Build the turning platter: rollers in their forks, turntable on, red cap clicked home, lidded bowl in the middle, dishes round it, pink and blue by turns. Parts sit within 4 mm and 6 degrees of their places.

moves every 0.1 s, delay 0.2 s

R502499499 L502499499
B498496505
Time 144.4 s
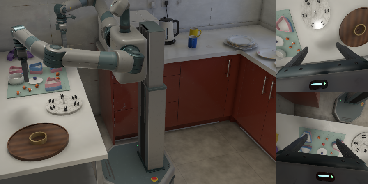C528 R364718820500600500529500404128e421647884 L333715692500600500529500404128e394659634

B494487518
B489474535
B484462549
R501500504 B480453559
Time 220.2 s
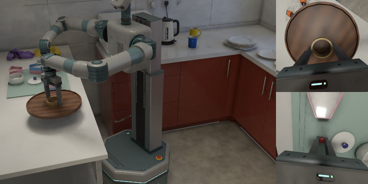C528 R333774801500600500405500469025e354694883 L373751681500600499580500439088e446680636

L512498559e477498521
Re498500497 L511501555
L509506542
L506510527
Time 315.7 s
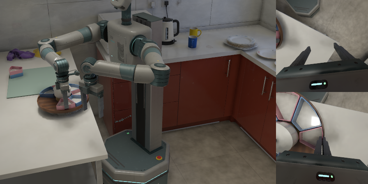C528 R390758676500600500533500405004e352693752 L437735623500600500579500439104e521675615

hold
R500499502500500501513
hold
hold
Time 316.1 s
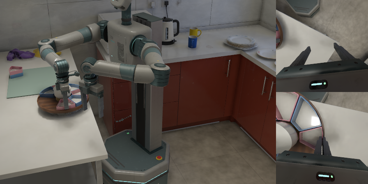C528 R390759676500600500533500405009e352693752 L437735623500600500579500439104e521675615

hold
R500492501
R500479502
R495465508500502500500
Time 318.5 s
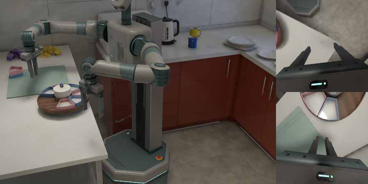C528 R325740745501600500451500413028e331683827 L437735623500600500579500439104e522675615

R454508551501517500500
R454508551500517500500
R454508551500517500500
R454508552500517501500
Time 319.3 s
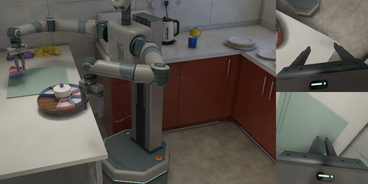C528 R293746780501600500421501439028e336687851 L437735623500600500579500439104e521675615

R454507551500517501500
R454507551500516501500
R454508550500517501500
R456509549501516501500
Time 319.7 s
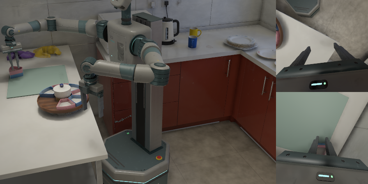C528 R279748795501600500411501454028e338686856 L437735623500600500579500439104e521675615

R458511546501516501500
R466514537501513501500
R477516525501509501500
R488514513
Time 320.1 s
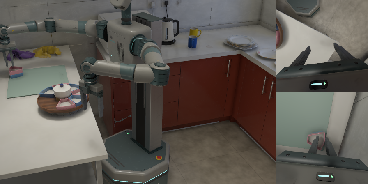C528 R261752814501600500403501475028e337687853 L437735623500600500579500439104e521675615

R495508506
hold
R501499500500500501500
hold
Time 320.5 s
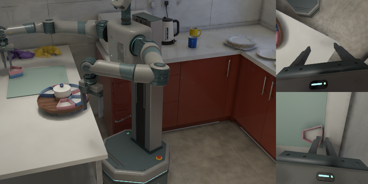C528 R256757819501600500402501480028e336689850 L437735623500600500579500439104e521675615

hold
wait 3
R502498499
R502498498
hold
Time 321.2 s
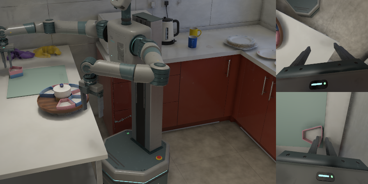C528 R256757819500600500402500480028e336689850 L437735623500600500579500439104e521675615

hold
hold
R502509501
R502517501
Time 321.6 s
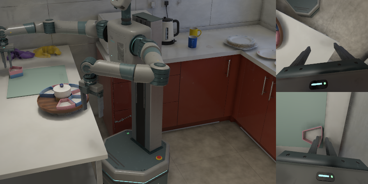C528 R256757818500600500402500480028e336689850 L437735623500600500579500439104e521675615

R502522501
R502518501
R502511500
R502504500
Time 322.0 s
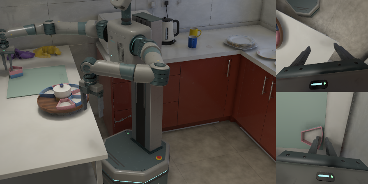C528 R257763819500600500402500480028e336691850 L437735623500600500579500439104e521675615

hold
R501499500500499500472
R501499500
hold
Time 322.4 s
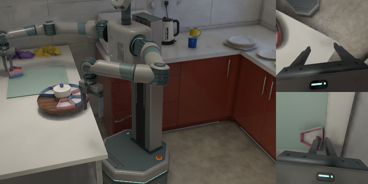C528 R257765819500600500402500480028e336693850 L437735623500600500579500439104e521675615

hold
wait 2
R505488495
R511479487
R521474472
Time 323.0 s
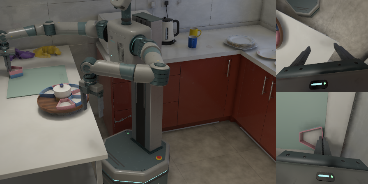C528 R257765819500600500402500479004e336693850 L437735623500600500579500439104e521675615

R531476459500499500500
R538481449
R540485445500498500500e499495497
R541488444499498499500e497495492
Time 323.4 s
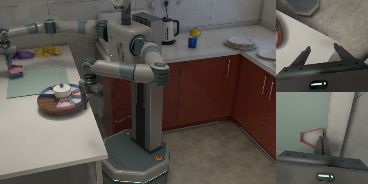C528 R262758811500600500402500479004e337690853 L437735624500600500579500439104e521675615

R541488444499498499500
R542488444
R542488444500498499500
R541488444
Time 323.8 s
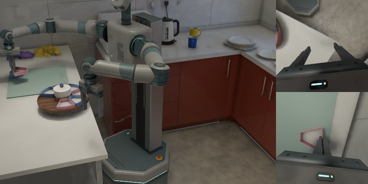C528 R277754789499600500403499477004e337689852 L437735623500600500579500439104e521675615

R541488444500498499500
R541489444
R541490444500498500500
R541492444500498500500
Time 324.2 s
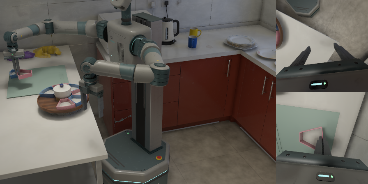C528 R289750772500600500403500475004e334688845 L437735623500600500579500439104e521675615

R541493444500498500500e493496459
R541495444499498499500
R541496444499498499500
R541496445
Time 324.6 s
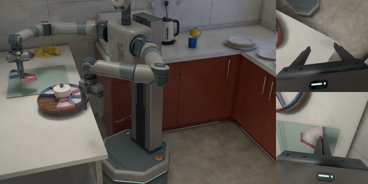C528 R303748753499600501404500473004e332688833 L437735623500600500579500439104e521675615

R541497445500498500500
R541497445500498500500
R541497444
R541497444500498500500
